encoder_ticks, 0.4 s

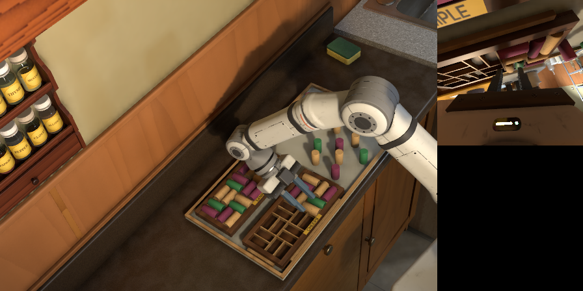R joints -23 39 93 3 94 20, 444 174 960, -68 -23 -70, 11 -97 21, 33. Torso joints 475. Base. Camera -170 787 2174, 56 -36 -74, -66 -74 -14
1790,2487,3107,2083,3117,2274,33,475,0,0,2048

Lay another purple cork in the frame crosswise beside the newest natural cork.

1815,2391,3137,2041,3055,2345,33,475,0,0,2048
